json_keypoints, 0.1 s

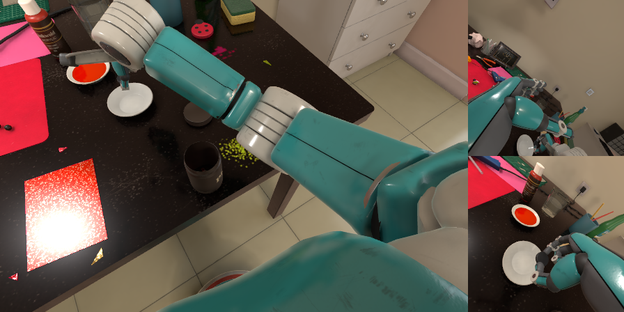R 484 -24 80, 8 28 -96, 98 -22 2, 8, tips 11 18 72, 11 42 73, 4 29 44, -6 27 40, -14 27 35. L 364 119 308, 53 -84 15, -85 -53 5, 63, tips 10 8 81, 14 -69 82, 3 -70 83, -8 -70 80, -19 -69 68. Camera 112 -31 385, 43 -24 -87, -49 -87 0
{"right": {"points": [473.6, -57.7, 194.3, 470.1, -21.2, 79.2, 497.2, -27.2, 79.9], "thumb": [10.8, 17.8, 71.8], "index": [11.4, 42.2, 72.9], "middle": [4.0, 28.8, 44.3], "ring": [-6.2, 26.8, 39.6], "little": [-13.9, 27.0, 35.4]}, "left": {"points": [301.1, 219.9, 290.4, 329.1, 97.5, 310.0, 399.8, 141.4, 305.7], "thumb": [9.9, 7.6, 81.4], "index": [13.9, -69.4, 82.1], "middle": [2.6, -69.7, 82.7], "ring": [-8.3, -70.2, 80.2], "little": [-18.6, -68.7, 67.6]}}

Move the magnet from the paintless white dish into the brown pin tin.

{"right": {"points": [438.1, -74.4, 217.8, 447.0, -27.7, 107.1, 465.8, -34.5, 107.6], "thumb": [11.1, 21.0, 70.8], "index": [11.7, 39.3, 71.8], "middle": [3.9, 28.8, 45.0], "ring": [-6.3, 26.9, 40.2], "little": [-14.0, 26.6, 35.3]}, "left": {"points": [301.2, 220.0, 290.3, 329.2, 97.6, 309.8, 400.0, 141.5, 305.7]}}
